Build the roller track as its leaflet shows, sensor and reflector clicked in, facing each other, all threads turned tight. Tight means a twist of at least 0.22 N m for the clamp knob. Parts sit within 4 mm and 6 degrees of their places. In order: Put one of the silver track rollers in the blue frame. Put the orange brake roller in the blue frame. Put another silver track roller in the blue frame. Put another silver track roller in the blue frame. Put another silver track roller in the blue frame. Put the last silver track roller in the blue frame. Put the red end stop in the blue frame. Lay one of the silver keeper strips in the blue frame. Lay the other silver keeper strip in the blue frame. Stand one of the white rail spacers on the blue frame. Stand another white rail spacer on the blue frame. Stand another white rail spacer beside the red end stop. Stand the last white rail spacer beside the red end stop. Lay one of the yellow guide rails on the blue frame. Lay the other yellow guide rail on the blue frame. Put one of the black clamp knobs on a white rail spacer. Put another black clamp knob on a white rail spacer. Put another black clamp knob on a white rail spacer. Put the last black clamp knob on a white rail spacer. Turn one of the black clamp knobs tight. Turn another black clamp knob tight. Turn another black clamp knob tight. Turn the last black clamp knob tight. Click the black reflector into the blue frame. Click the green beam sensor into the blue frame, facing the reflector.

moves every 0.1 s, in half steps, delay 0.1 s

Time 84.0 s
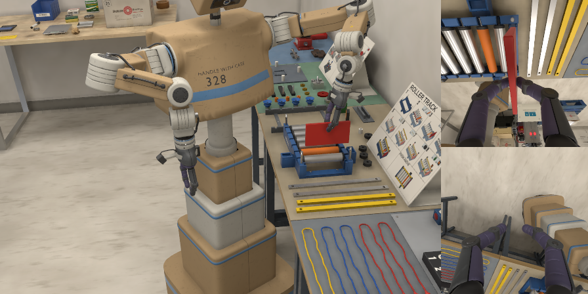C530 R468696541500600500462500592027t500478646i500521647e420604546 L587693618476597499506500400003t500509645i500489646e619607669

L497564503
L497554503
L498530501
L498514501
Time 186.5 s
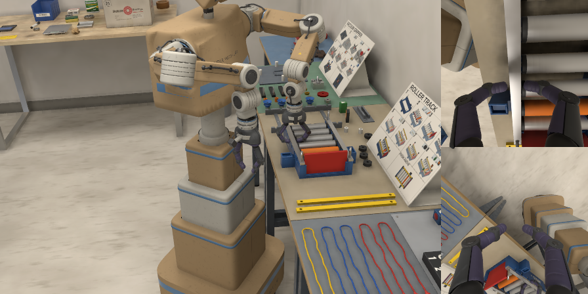C530 R513696566500600500425500566027t500478646i500521647e468604549 L561728655499600501600501506027t500524630i500479630e582627694

hold
Lt500499500
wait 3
L500478503
L503456503500504500500e503464503
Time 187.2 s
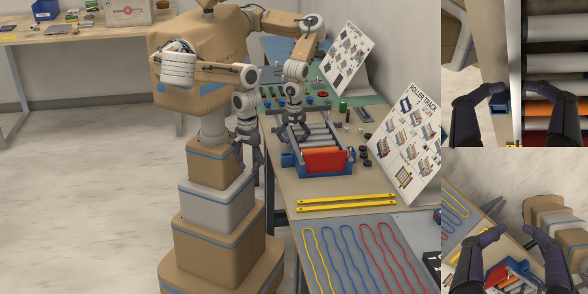C530 R513696566500600500425500566027t500478646i500521647e468604549 L561728655499600501600501506027t500522630i500478630e582627694

L516440510499512498500
L532436521499524496500
L562456535499546496500
L586482546499562493500
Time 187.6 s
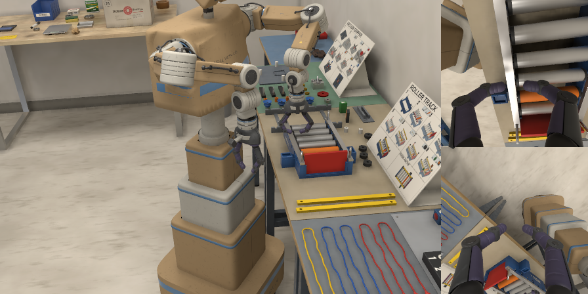C530 R513696566500600500425500566027t500478646i500521647e468604549 L565716657501600500600499496027t500522630i500478630e584617698

L598496552500572490500
L606498556500578487500
L608498557502580486500e523492564
L606496558504580486500e526514574
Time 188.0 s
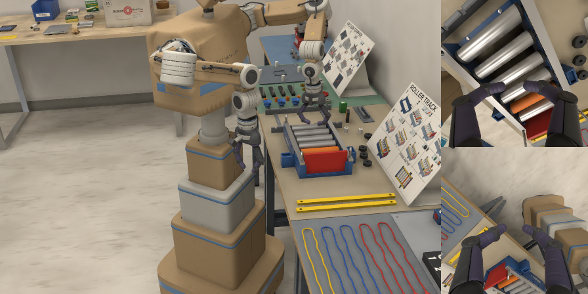C530 R513696566500600500425500566027t500478646i500521647e468604549 L586715667507600497584493447027t500522630i500478630e590611711

L605496557506578485500e523528574
L606500558507578484500e518528573
L608498557507580484500e512526562
L605498557510578484500e507524553
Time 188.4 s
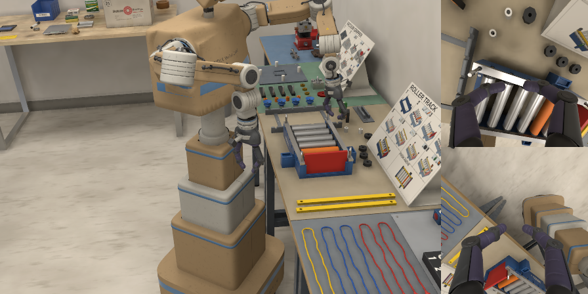C530 R513696566500600500425500566027t500478646i500521647e467604549 L610715680515599495539489408027t500522630i500478630e595615728

L600498553512574483500e503514539
L590502548510568484500e502518534
L566516534508550488500e503526516
L543536525507534489500e503534500
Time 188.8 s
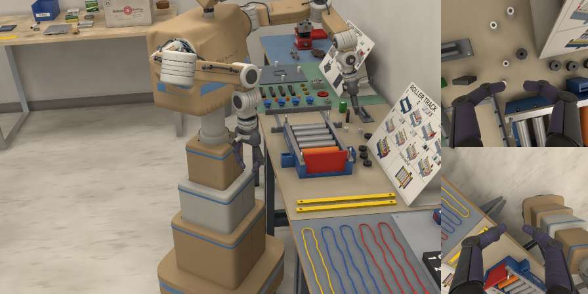C530 R513696566500600500425500566027t500478646i500521647e467604549 L633715691522597492483496401027t500522630i500478630e596619739

Re506504501 L523538512504518492500e500538497
L507532505500508497500
L498516501
hold
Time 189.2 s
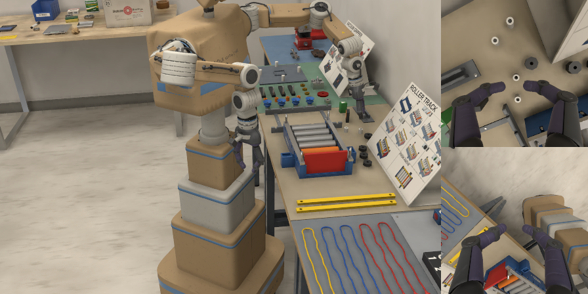C530 R514696566500600500425500566027t500478646i500521647e467604549 L640723694525597491467500405027t500522630i500478630e596626739

hold
hold
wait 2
L496498498
hold
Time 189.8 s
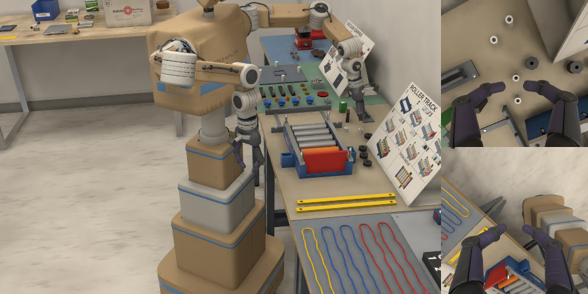C530 R513696566500600500425500566027t500478646i500521647e467604549 L639724694525596491467500406027t500522630i500478630e596626739

L497496500
hold
hold
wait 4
L497510503
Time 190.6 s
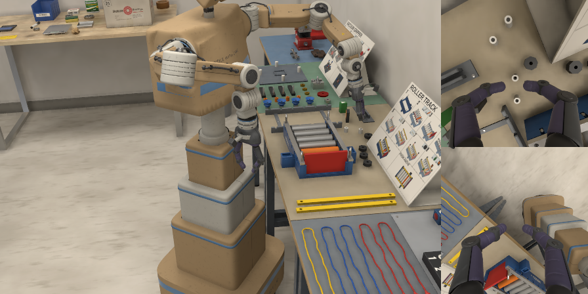C530 R513696566500600500425500566027t500478646i500521647e467604549 L639724694525596491467500406027t500522630i500478630e596626739

L496528501
L497548500
L497560500
L497554500
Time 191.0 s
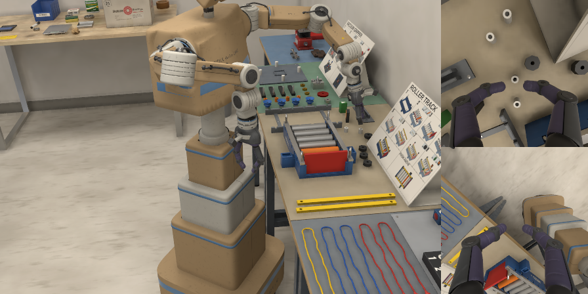C530 R513696566500600500425500566027t500478646i500521647e467604549 L639730694525597491467500406027t500522630i500478630e596630737

L497538500t500495500i500504501
L498524501
L497516503i500505500
Lt500498500i500505500
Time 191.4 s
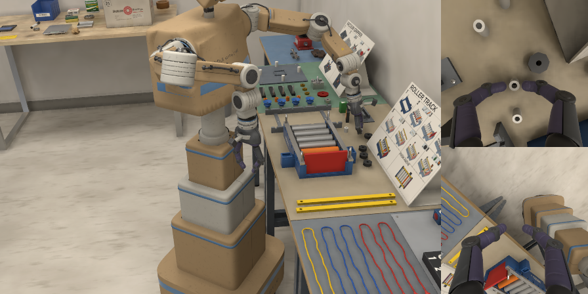C530 R513696566500600500425500566027t500478646i500521647e467604549 L639740694525597491467500406021t500518630i500480631e595637734

Lt500498500i500505500
L498496501t500497500i500505500
Lt500497500i500505500
Lt500499499i500504498
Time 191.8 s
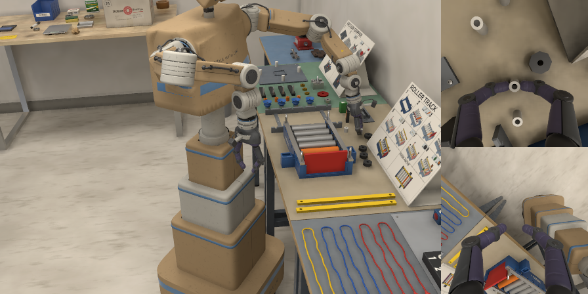C530 R513696566500600500425500566027t500478646i500521647e467604549 L639741694525596491467500406014t500516630i500485631e595638734

Lt500495496i500510494
L498496501t500491493i500516489
L498480501t500490494i500516490
L497458500t500489495i500517490
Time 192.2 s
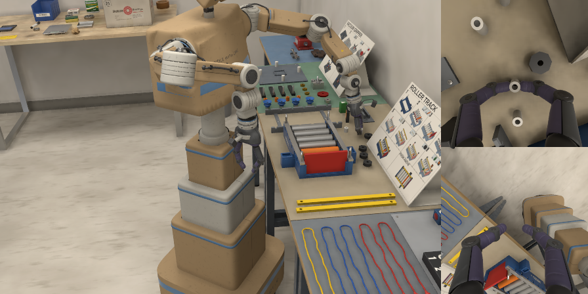C530 R513696566500600500425500566027t500478646i500521647e467604549 L639741694525596491467500406011t500515629i500487630e595638734

L492428499500498500500
L483404498500494500500t500493497i500513494
L464400493501484502500t500492496i500515492
L443408487501476504500t500491495i500516490
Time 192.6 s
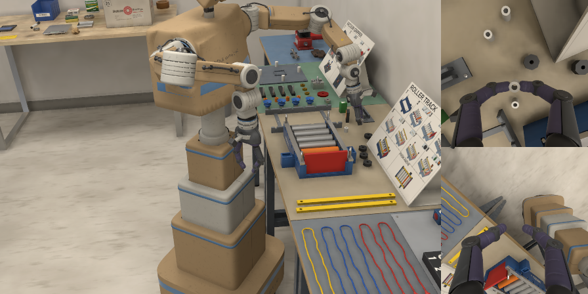C530 R513696566500600500425500566027t500478646i500521647e467604549 L638727693526596491469500405011t500514629i500487630e596628739

L418430481501466507500t500490494i500518489
L399458476502458506500
L389480477502452506500e499488447
L387494481502452506500e496484434
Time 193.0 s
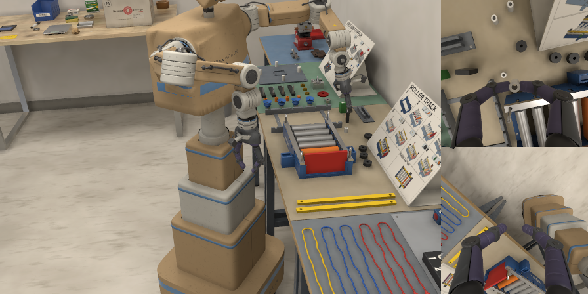C530 R513696566500600500425500566027t500478646i500521647e467604549 L621712689525597497493499400010t500514629i500487631e596620738

L383498489503450503500e492474429
L385498498503450503500e485470424
L383498507504450502500e480466421
L384498516503452500500e474474420
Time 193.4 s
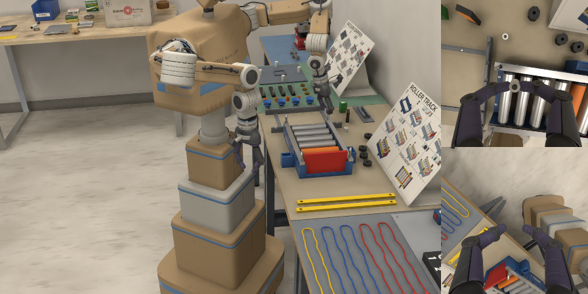C530 R513696566500600500425500566027t500478646i500521647e467604549 L597711686522597506529499404010t500514629i500487631e594615725

L388500524504452499500e470482421
L390500527504452499500e467486421
L405500525504460499500e469496433
L421498523503466497500e475504446
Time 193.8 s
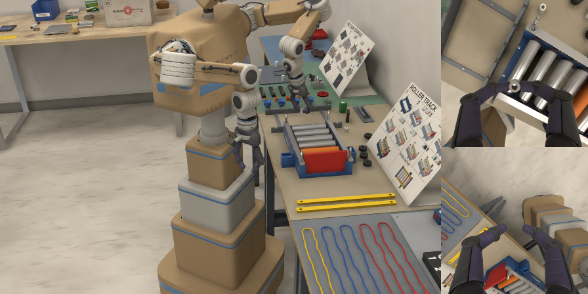C530 R513696566500600500425500566027t500478646i500521647e467604549 L573711690520597515561500421010t500514629i500487631e588610707

L447500517502478499500e478504464
L468500511501486502500e481496477
L483498508t500492495i500516490e490496490
Lt500495497i500511494e497498500
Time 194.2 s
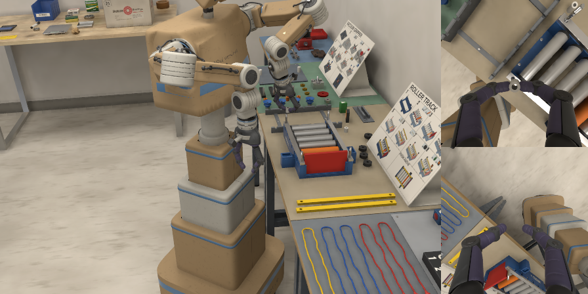C530 R513696566500600500425500566027t500478646i500521647e468604549 L560712693518596519574499433010t500514629i500487631e583610698

L500498503500500500500t500496498i500508495
hold
L498498501
hold
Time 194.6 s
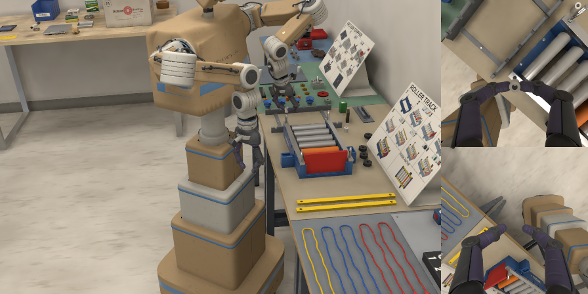C530 R513696566500600500425500566027t500478646i500521647e468604549 L560711694518596520575500434011t500515629i500487630e582609697

hold
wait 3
L499500506
hold
hold
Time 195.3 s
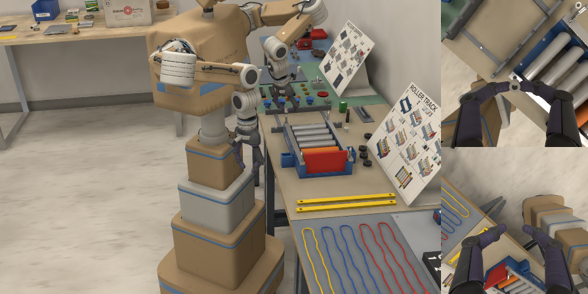C530 R513696566500600500425500566027t500478646i500521647e468604549 L560712694518596520575500434011t500515629i500487630e582609697

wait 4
L498500501
L498504501498500501500
L497508503
L498510504500500503500
L498510501
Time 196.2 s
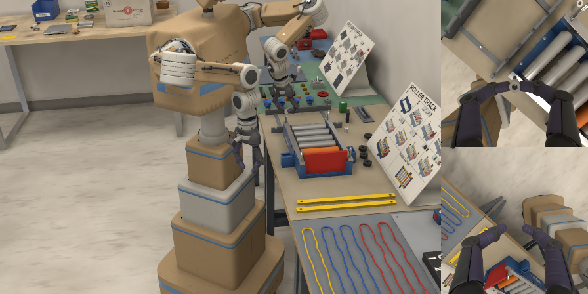C530 R513696566500600500425500566027t500478646i500521647e468604549 L560713694517597520575500434011t500515629i500487630e583610697

L498510501
L500508503497500500500
L498508504
L498510504
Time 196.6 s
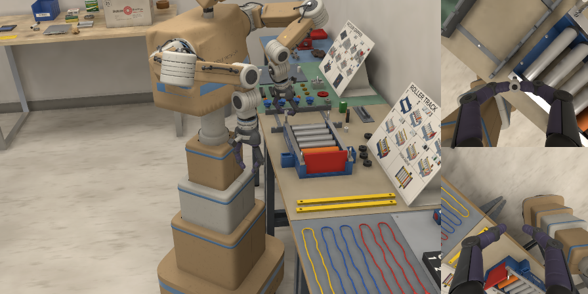C530 R513696566500600500425500566027t500478646i500521647e468604549 L560715693516597519575500434011t500515629i500487630e583613698

L500510503
L500508503
L497508503
L497506503
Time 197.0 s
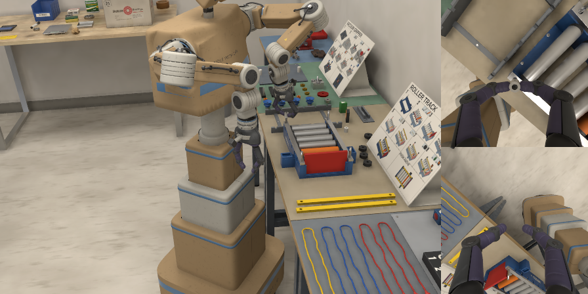C530 R513696566500600500425500566027t500478646i500521647e468604549 L560718694516597519575500434011t500515629i500487630e584615697

L500502503
hold
hold
hold
hold
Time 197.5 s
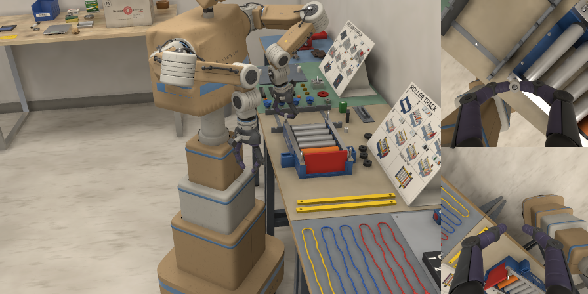C530 R513696566500600500425500566027t500478646i500521647e468604549 L559719694516597519575500434011t500515629i500487630e584616697

hold
hold
L500512503
L500526503
L498524504
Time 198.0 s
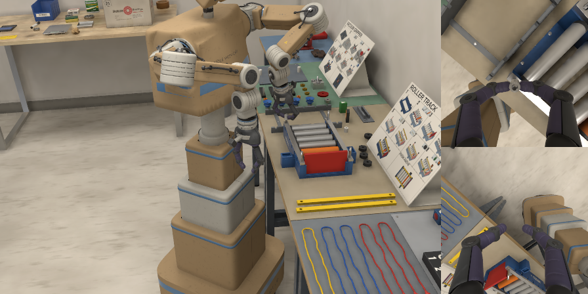C530 R513696566500600500425500566027t500478646i500521647e468604549 L560721694516597519575500434011t500515629i500487630e584617697

L498514501500500500500t500497499i500507497
L497508503t500499500i500502499
L498504504t500501500i500499500
L500502503t500503500i500497500
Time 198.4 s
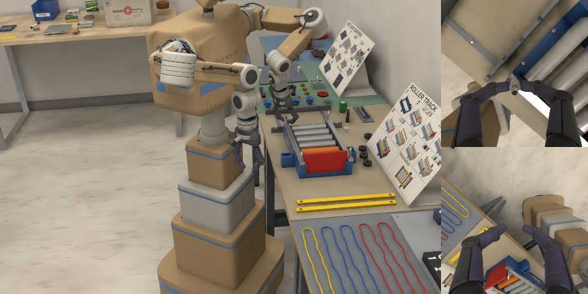C530 R513696566500600500425500566027t500478646i500521647e468604549 L559724694516597519575501434012t500515630i500487630e583621696

Lt500505500i500495500
Lt500507500i500492500
Lt500504500i500494500
Lt500501500i500497500
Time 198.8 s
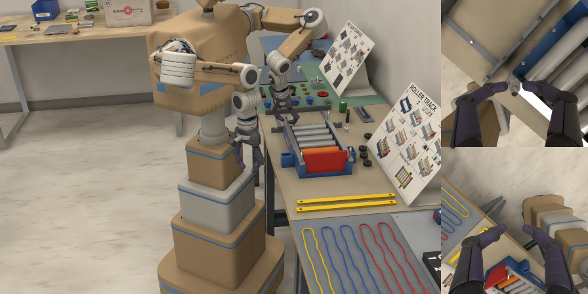C530 R513696566500600500425500566027t500478646i500521647e468604549 L559725694516597519575501434024t500522630i500481630e584622696

hold
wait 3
L500480503
L501460504t500501500i500499500
L512436506498498501500
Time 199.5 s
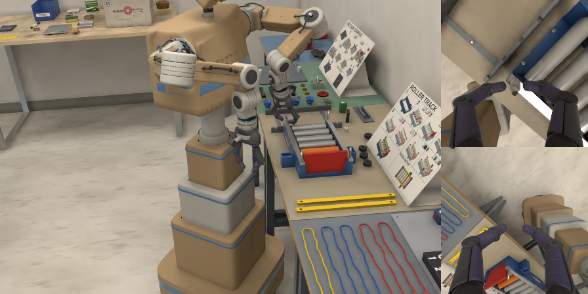C530 R513696566500600500425500566027t500478646i500521647e468604549 L559723694516597519575500434026t500522630i500479631e584620697

L529422505496494501500
L559434506494490502500
L587458509491486505500
L604482511489482506500
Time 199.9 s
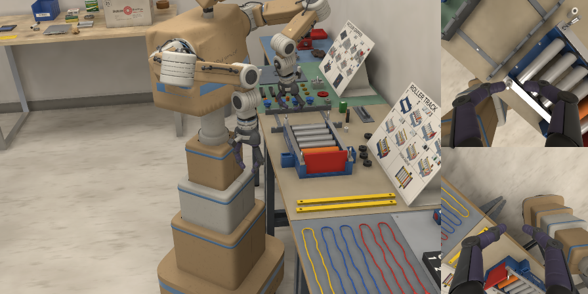C530 R513696566500600500425500566027t500478646i500521647e468604549 L567709694515597517578499437027t500522630i500478631e588607708

L610494512489480506500e522496598
L611496511488480504500
L613496509488482504500e512518572
L611498511488482504500e510528557
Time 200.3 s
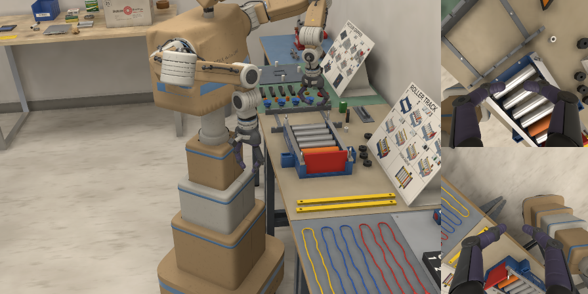C530 R513696566500600500425500566027t500478646i500521647e467604549 L590707696508599510586499449028t500522630i500478631e593605731

L610502512490480503500
L603516510491482505500
L593536507491484505500e509552492
L561556505494488502500
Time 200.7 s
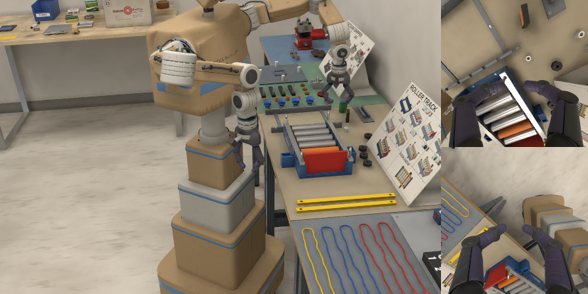C530 R513696566500600500425500566027t500478646i500521647e467604549 L615709698501600503592500462028t500522630i500478631e595611739

L532568505497494500500
L513554500
L502534499
L497516500
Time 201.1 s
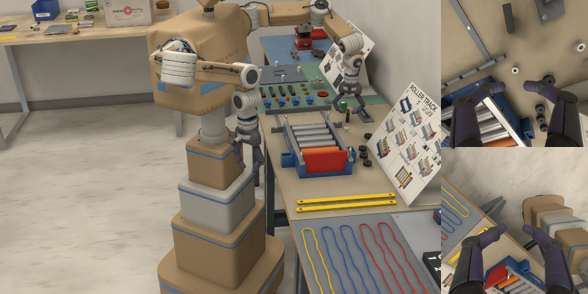C530 R514696566500600500425500566027t500478646i500521647e467604549 L625721699499600500594501467028t500522630i500478631e596622735

L496504501499498498500
L496498501
hold
hold
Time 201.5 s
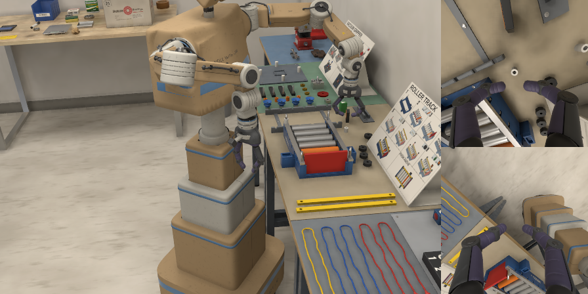C530 R513696566500600500425500566027t500478646i500521647e467604549 L625724699500600500595500468028t500522630i500478631e596624735

hold
L497496500
L496496498
hold
hold
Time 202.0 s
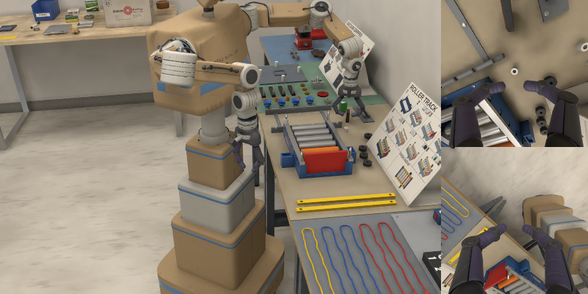C530 R513696566500600500425500566027t500478646i500521647e467604549 L624724698500600500595500468028t500522630i500478631e596624735

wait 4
L497510503
L497526503
L497548503e499546486
L498562501
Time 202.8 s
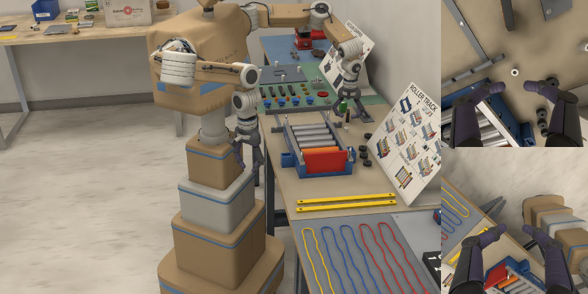C530 R513696566500600500425500566027t500478646i500521647e467604549 L624727698500600500595500468028t500522630i500478631e596626734

L497554503
L497538503t500495500i500505500
L498526501
L497516500t500495500i500505500
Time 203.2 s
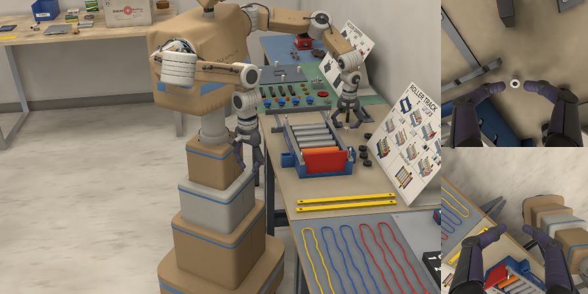C530 R513696566500600500425500566027t500478646i500521647e467604549 L624739698500600500595500468026t500521630i500479631e595635732

L498506501i500505500
Lt500498500i500505500
L497498503t500498500i500505500
Lt500497500i500505500
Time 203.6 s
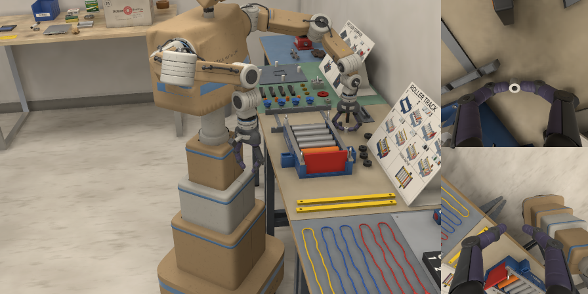C530 R513696566500600500425500566027t500478646i500521647e467604549 L624741698500600500595500468015t500517630i500485631e595637731

Lt500499499i500504498
Lt500495496i500510494
L497494503t500491493i500515489
L497480503t500490494i500516490
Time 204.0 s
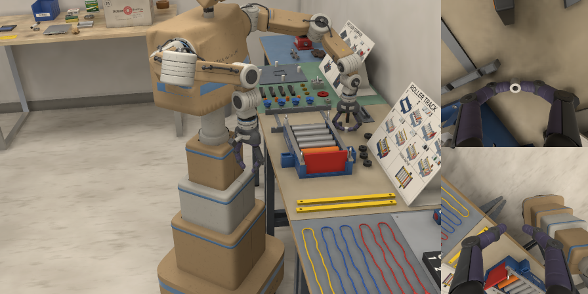C530 R513696566500600500425500566027t500478646i500521647e467604549 L624741698500600500595500468011t500516630i500488630e595637731

L498462501t500489495i500517491
L500434500
L497410503i500517490
L493398501
